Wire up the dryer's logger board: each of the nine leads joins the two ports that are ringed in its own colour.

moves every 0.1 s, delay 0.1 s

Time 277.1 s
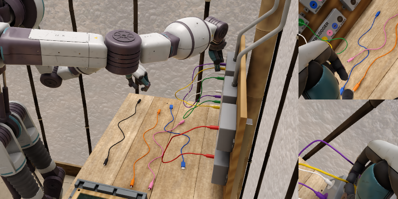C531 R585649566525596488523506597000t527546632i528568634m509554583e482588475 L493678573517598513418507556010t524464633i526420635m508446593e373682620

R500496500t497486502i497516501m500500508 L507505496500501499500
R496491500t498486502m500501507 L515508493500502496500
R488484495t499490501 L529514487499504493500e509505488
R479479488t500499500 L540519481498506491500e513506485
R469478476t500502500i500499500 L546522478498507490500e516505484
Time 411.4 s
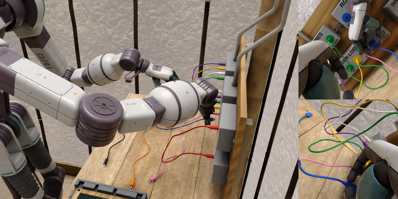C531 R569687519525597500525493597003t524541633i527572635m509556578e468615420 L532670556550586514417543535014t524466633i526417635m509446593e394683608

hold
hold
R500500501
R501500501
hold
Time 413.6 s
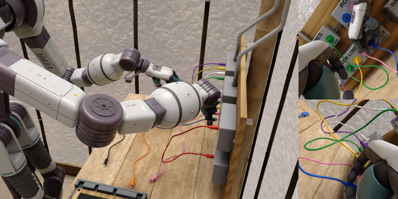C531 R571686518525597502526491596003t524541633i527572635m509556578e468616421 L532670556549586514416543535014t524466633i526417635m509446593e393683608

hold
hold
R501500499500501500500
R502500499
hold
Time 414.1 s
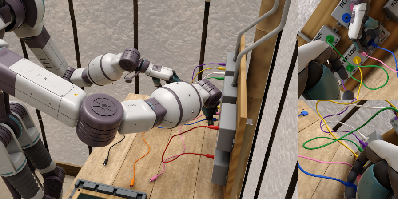C531 R572686518525597502527491596003t524541633i527572635m509556578e469616422 L532670556549586514416543535014t524466633i526417635m509446593e393683608

R502500500
hold
hold
R501500499
hold
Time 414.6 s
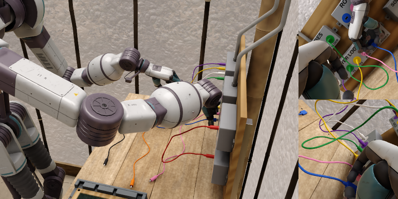C531 R572686518525597502527491596003t524540633i527572635m509556578e469616422 L532670556550586514417543535014t524466633i526417635m509446593e393683608

hold
hold
hold
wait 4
R500499499
R501499499
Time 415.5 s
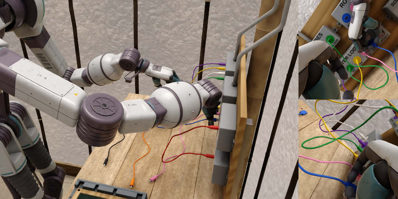C531 R572686518525597502527491596003t524540633i527572635m509556578e469616422 L532670556550586514417543535014t524466633i526417635m509446593e393683608

hold
hold
R502500499
hold
hold
hold
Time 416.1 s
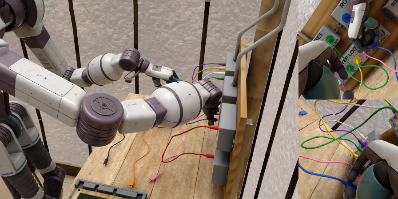C531 R573686518525597502527491596003t525541633i527572635m509556578e469616422 L532670556550586514417543535014t524466633i526417635m509446593e393683608

hold
hold
Rt503519490i504481489
Rt503523488i504479486
Ri505478486
R502500499500500499500t503525487i505476485
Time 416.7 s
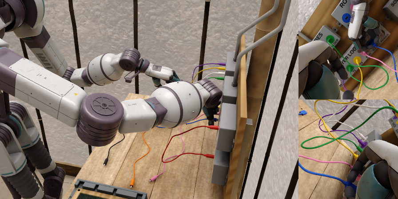C531 R573686518525597502527491596003t525541633i527572635m509556578e469616422 L532670556550586514417543535014t524466633i526417635m509446593e394683608

R503500498
R503500498500500499500
R504500498499500499500
R504500498
R504500498500500499500
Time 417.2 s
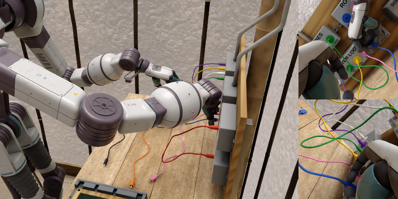C531 R573686518527596501526491596003t525541633i528572636m509556578e469616422 L532670556550586514417543535014t524466633i526417635m509446593e393683608

hold
hold
hold
hold
hold
hold
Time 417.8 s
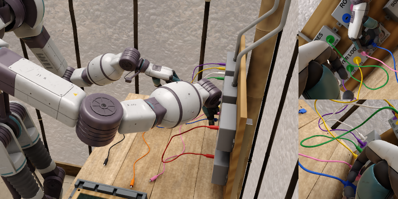C531 R573686518527596502526491596003t526541633i528572636m509556578e469616422 L532670556550586514417543535014t524466633i526417635m509446593e394683608

hold
hold
R504500498500500499500
R505500497
R506500497499500498500
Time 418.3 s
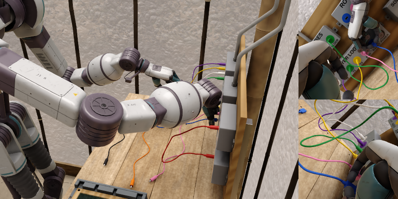C531 R574686517528596502526491596003t526541633i528572636m509556578e469616422 L532670556550586514417543535014t524466633i526417635m509446593e393683608

R506500497
hold
R506500496
hold
hold
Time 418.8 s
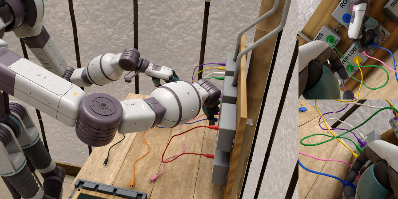C531 R574686517529596501526491596003t526541633i528572636m509556578e469616421 L532669556550586514417543535014t524466633i526417635m509446593e394683608

hold
hold
hold
hold
hold
R505500498t500524487
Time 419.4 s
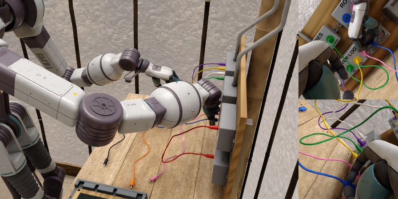C531 R574685517529596501526491596003t526541633i528572636m509556578e469616422 L532670556550586514417543535014t524466633i526417635m509446593e393683608

hold
R506501498
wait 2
R507502497
hold
R507501497t501525486
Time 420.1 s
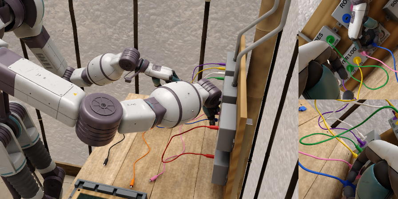C531 R574686517530596501526491596003t526541633i528572636m509556578e469616422 L532669556550586514417543535014t524466633i526417635m509446593e393683608

hold
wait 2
R507500498
R507499498
hold
hold
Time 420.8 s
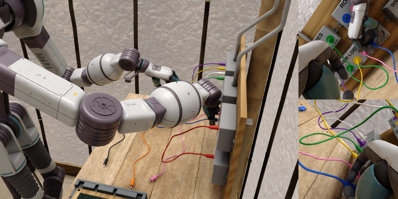C531 R574685517530596501526491596003t527541633i528572636m509556578e469616422 L532669556550586514417543535014t524466633i526417635m509446593e394683608

R506499498
R505498498
hold
R505497499
R506497498
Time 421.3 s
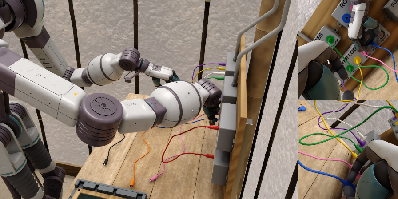C531 R574685517529596501526491596003t527541633i528572636m509556578e469616422 L532669556550586514417543535014t524466633i526417635m509446593e394683608

R507497498
hold
hold
hold
R503499499t500513494i502487493
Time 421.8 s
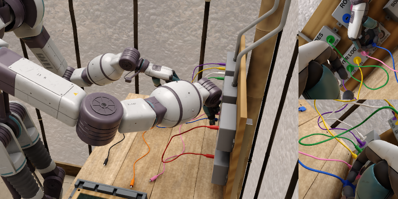C531 R574685517529596501526491596003t527541633i528572636m509556578e469616422 L532669556550586514417543535014t524466633i526417635m509446593e394683608

R500500500t499500500i500499500
R500501500t500499500i500501500
hold
R497503500t500499500i500501500e500498497
R493503501t500499500i500501500
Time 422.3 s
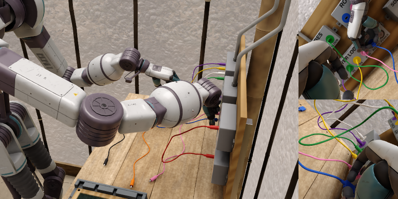C531 R574685517530595501526491596005t527539634i527574636m509556578e469616421 L532670556549586514416543535014t524466633i526417635m509446593e393683608

R489504502t500495500i499505500m500500501
R487504503t499494500i499508499m500499506
R491503502t498497500i499505499m500498509
Rt497501499m500498509
Rt498502500m500500508
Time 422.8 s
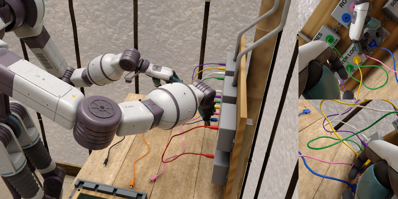C531 R570687518530596501526491596012t525535633i526580635m509553587e467616419 L532670556549586514416543535014t524466633i526417635m509446593e393683608

Rt499502500
Rm500501504
Ri499500500
hold
R500499499
R501499499
hold
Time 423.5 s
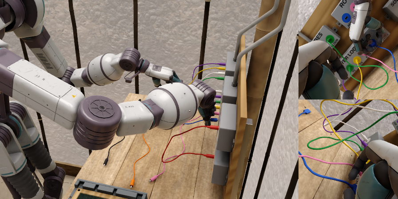C531 R570687518529596501526491596010t524537633i526580635m509554593e467616418 L532670556549586514416543535014t524466633i526417635m509446593e393683608

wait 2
Rt500502500i501497500
Rt500504500i501495500
hold
Rt500503500i500495500
Rt500502500i500495500
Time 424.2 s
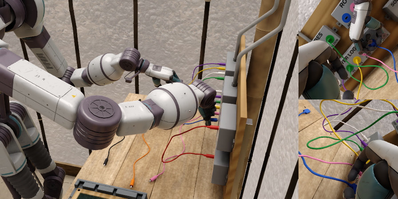C531 R570687518529596501526491596005t524540634i527575635m509554593e467616419 L532670556549586514416543535014t524466633i526417635m509446593e393683608

Rt500503500i501495500
Rt500503500i501495500
Rt500504500i501495500
Rt500504500i500495500
Rt500503498i500497498
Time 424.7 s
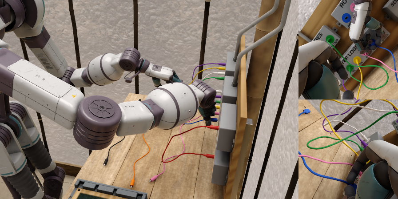C531 R570687518529596501526491596000t525544634i528568636m509554593e467616419 L532670556549586514416543535014t524466633i526417635m509446593e393683608

Rt500508496i501493496m500500497
Rt501512494i502489494m500499496
Rt501513494i502488494
Rt501511495i502491495m500500496
Rt501512494i502489494m500500496
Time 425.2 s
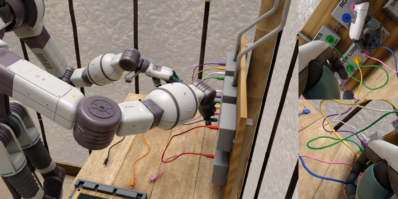C531 R570687518529596501526491596000t525546633i528565635m509554589e467616418 L532670556550586514417543535014t524466633i526417635m509446593e393683608

Ri502490494m500500496
Rt500508497i501493497m500500496
Rm500500496
R502500499t500509496i501492496m500500496
R506500497t501511494i502490494m500500496
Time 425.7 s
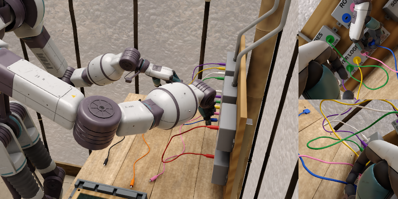C531 R570687518530596501526491596000t525546634i528566635m509554583e467616418 L532670556550586514417543535014t524466633i526417635m509446593e393683608

R509500496t501513493i502489493m500501497
R512500495t501515493i503487493
R514499493t501516492i503486492m500502499
R515498492t501518491i503485491
R514499492
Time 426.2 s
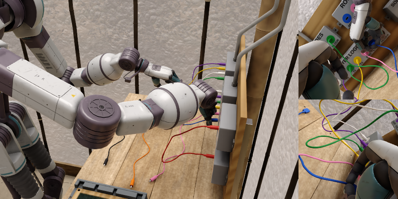C531 R571687518529596501525491596000t526546633i528565635m509556579e468617420 L531669556550586514417543535014t524466633i526417635m509446593e393684608

R514501491
R514503491
R514504493
R514503493
R514502491
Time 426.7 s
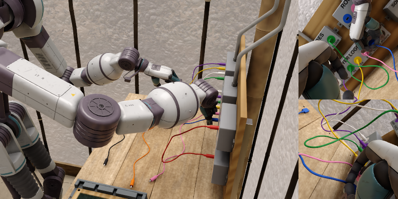C531 R572686518530595501525491596000t527546633i529565635m509556579e468617421 L531669556550586514417543535014t524466633i526417635m509446593e393683608

hold
hold
hold
R507501495t500515492i502487492m500499501
R502500499t498505497i500498497m500499506
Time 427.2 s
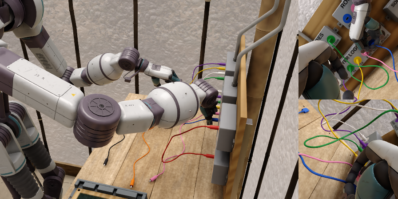C531 R572686518530595501526491596000t527547633i528565635m509556579e468617420 L531669556550586514417543535014t524466633i526417635m509446593e394683608

R501501500t497493500i498511500m500500507
R501500499t498489501i498515501m500498510 L500501500
R499496499t498487501i498516501m500499509 L492499503
R496490500t499492501i498512501e500492494 L483498507
R489482502t500498500i499505500e500488488 L469499512
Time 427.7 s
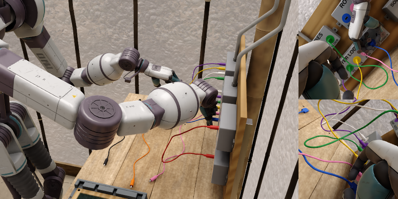C531 R571685518530596501526491596014t524534633i526583635m509554592e468615418 L529669557549586514416543535014t524466633i526417635m509446593e391684610

R482475502500501500500t500501500i500499500e497486481 L460502519499499502500
R474471499502504499500i500497500e492487472 L463509528498498506500
R471468495505507499500e487488466 L476515536496496510500
R477472489508511499500 L497524539495494513500
R486478484509515499500 L515532539495494516500
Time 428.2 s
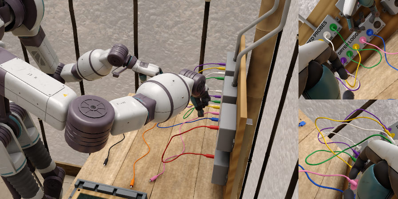C531 R559671517532595503535485593012t524535633i526582635m509554592e463610405 L515675571539591512411534529014t524466633i526417635m509446593e378681620

R494482481510517499500 L524535538496494516500
R496482481510517498500 L525534537497494515500
R495484482510517498500 L523536535498495513500
R494484483508518499500 L524533532499496512500
R495486484507519499500 L528525521499497509500
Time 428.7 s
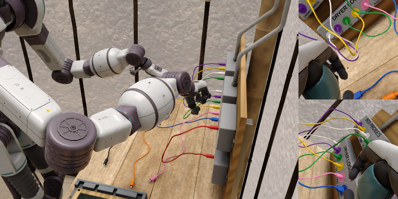C531 R556662507536593508560471575012t524535633i526582635m509554592e453616393 L526694589514599509403512520014t524466633i526417635m509446593e390677624

R495488486506519500500 L531516508500498505500
R495490486505520500500 L522512500500499502500
R495489486504520500500e491516499 L509511498
R493489488504520500500e494513502 L500508499
R493489490503519501500 L498503500
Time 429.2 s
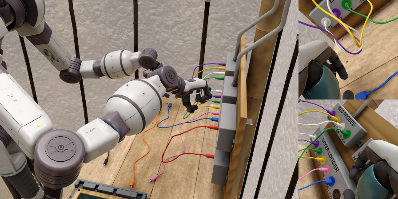C531 R554656500538593504581465548012t524535633i526582635m509554592e446625391 L534701590508599509402506518014t524466633i526417635m509446593e398676622

R493490491503519501500
R494493490502520502500
R494494490502520502500
R494493491502520502500
R494492492501520503500
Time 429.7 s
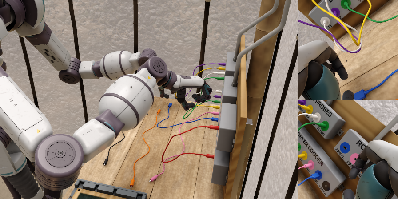C531 R550652495536593498592465516012t524535633i526582635m509554592e446631395 L534701591509599509402507518014t524466633i526417635m509446593e398676622

R493494492501520503500
R494493493501519503500e510503516
R494495492501518503500e509502515
R496495495500514502500e509500513
R497499497500509502500
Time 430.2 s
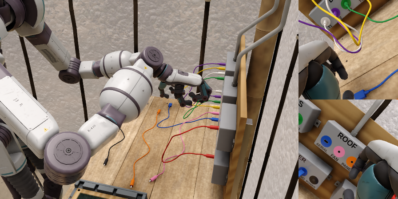C531 R547648490530595491594469486012t524535633i526582635m509554592e449633402 L534701591509599509402507518014t524466633i526417635m509446593e398676622

hold
R499500500499502501500
hold
hold
hold
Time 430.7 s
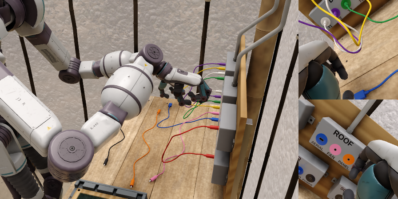C531 R547648490529595489594470482012t524535633i526582635m509554592e450633404 L534701591509599509402507518014t524466633i526417635m509446593e398676622

hold
hold
L500501500
hold
L499501500
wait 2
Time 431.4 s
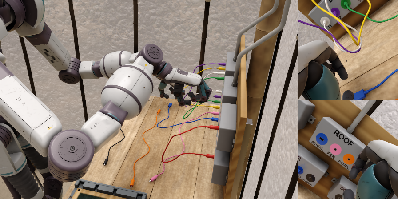C531 R547648490529595489594470482012t524535633i526582635m509554592e450633404 L534701591509599509402507518014t524466633i526417635m509446593e397676622

hold
L499507499500502500500
L497514498500504500500
L495521498501506500500
L495522498501506500500
L496520499500505500500
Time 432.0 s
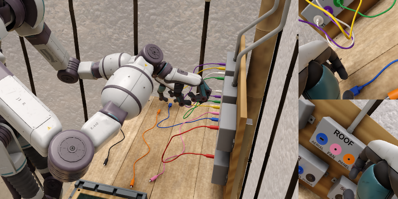C531 R547648490529595489594470482012t524535633i526582635m509554592e450633404 L533708590509599509403507525014t524466633i526417635m509446593e395676623

L498517499
L500512499
L500509499
hold
R501501500
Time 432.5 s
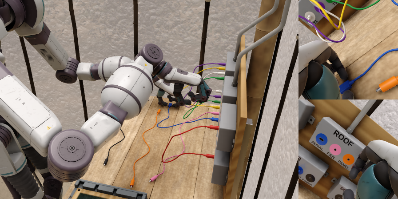C531 R547648490529595489594470482012t524535633i526582635m509554592e450633404 L532713589510599508404507527014t524466632i526417635m509446593e394677623

hold
Lt501500501
hold
Lt501498501i500503500
Lt500496501i500505500
Lt501496501
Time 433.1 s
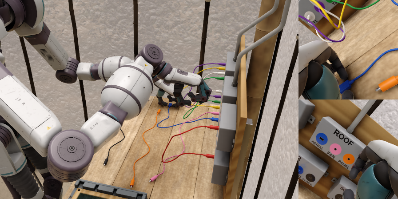C531 R547648490529595489594470482012t524535633i526582635m509554592e450633404 L532713589509599508404507527013t524466632i526419635m509446593e394677623

Li501504501
Li501504501
Lt501498500i501505500
Lt500497500i500505500
Lt500497500i500505500
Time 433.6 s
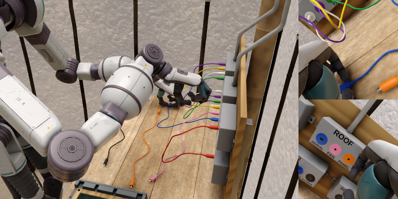C531 R547648490529595489594470482012t524535633i526582635m509554592e450633404 L532713589510599508404507527006t524462633i527425635m509446593e394677623

Lt500501500i499500500
Lt501495498i501505498m500500498
Lt502489495i502511494m500501496
Lt502484493i503515492
Lm500500496
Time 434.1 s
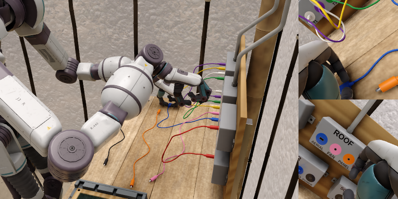C531 R547648490529595489594470482012t524535633i526582635m509554592e450633404 L532713589510599508404507527002t524460632i527427634m509446589e394677623

Lt502484493i503516492m500500496
Lm500500496
Lm500500496
hold
Lt502483493m500500496
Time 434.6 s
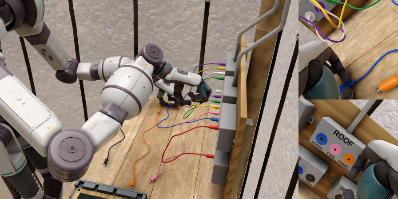C531 R547648490529595489594470482012t524535633i526582635m509554592e450633404 L532713589510599508404507527002t524460632i527428634m509446583e394677623

hold
hold
Lm500499498
L500503500
L500499500
L500493500
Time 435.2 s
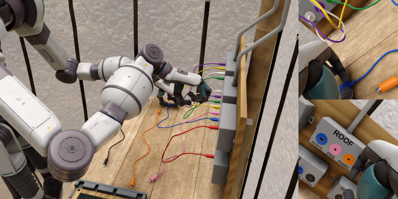C531 R547648490529595489594470482012t524535633i526582635m509554592e450633404 L532713589510599508404507527002t524459632i527427635m509445579e394677623

L500486500
L500479500
L500479500
L500480500
L500486500
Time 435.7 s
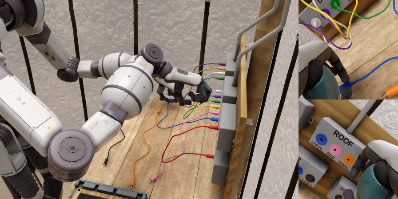C531 R547648490529595489594470482012t524535633i526582635m509554592e450633404 L532704589510599509404507527002t523459633i527427635m509445579e395675625

hold
L500499500
hold
hold
L496502492
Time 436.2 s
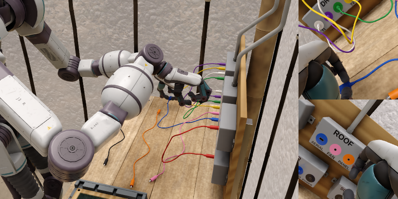C531 R547648490529595489594470482012t524535633i526582635m509554592e450633404 L532702589510599508404507527002t523459633i527427635m509445579e396675625

L492505482
L487506465500502500500
L484505453501505500500
L485499445501510499500
L488493445500515499500t503482492i504518490m500499499e505504489
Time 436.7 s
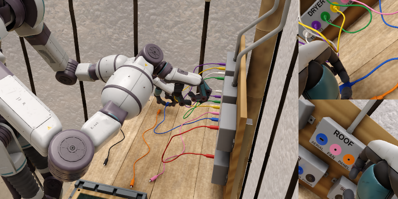C531 R547648490529595489594470482012t524535633i526582635m509554592e450633404 L526703572511599509406508533002t523459633i527427635m509445579e394679619

L494486450500518498500
L497483456500520499500
L501480463500520499500
L502478467499521499500
L503478469499521498500
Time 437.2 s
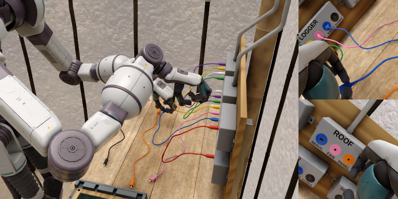C531 R547648490529595489594470482012t524535633i526582635m509554592e450633404 L525695550517598505422510562003t523459633i527428636m509444578e403676619

L503478471499521498500
L503479474500520499500
L503478477500520499500
L503478479500521499500
L502478481500521499500
